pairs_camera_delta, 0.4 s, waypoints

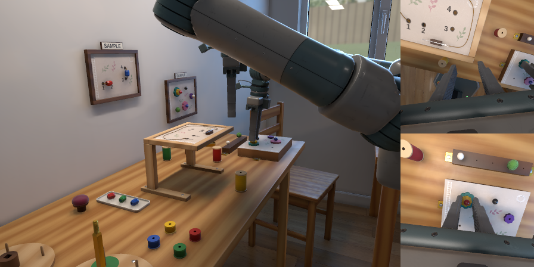R 211 14 1173, -6 95 30, 48 -23 85, 25. L 98 -68 919, 3 97 25, 11 -25 96, 51. Base. Camera 380, -3 -97 -25

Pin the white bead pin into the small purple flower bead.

R: position x=-45 y=-27 z=+4 | L: position x=+0 y=+0 z=+0 | base forward=+0 left=+0 turn_left=+0.0
